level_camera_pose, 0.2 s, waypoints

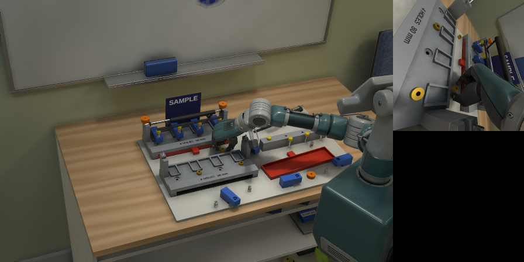R 139 1170 1467, 2 95 33, -100 0 4, 11, tips 15 28 125, 15 65 125, 6 44 74, -10 40 66, -21 39 59. Camera 1197, 3 60 80, 100 -4 0
R535793617502595533400500504011t500500500i500500500m500500500r500500500l500500500

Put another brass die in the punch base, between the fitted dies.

R535792617502595533400500504004t500506500i500495500m500500499
